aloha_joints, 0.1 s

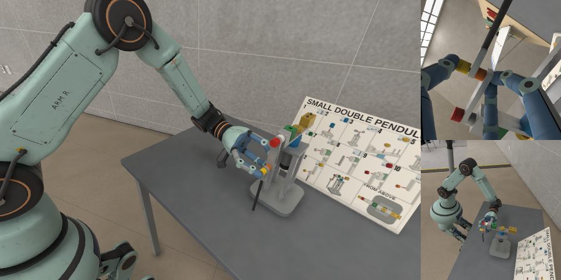R joints 7 30 107 -89 79 57, 437 -311 198, -4 -99 -14, 100 -4 0, 30, tips 0 -53 149, 6 4 145, -7 4 146. Torso joints 183. Base. Camera 38 -462 529, 61 56 -56, 69 -72 4
[0.129, 0.527, 1.870, -1.556, 1.386, 1.003, 0.21, 0.000, -0.053, 0.149, 0.006, 0.004, 0.145, -0.007, 0.004, 0.146, 0.183, 0.000, 0.000, 0.000]

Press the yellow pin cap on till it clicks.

[0.129, 0.526, 1.871, -1.556, 1.387, 1.004, 0.10, 0.000, -0.032, 0.147, 0.003, 0.002, 0.143, -0.001, 0.001, 0.143, 0.183, 0.000, 0.000, 0.000]
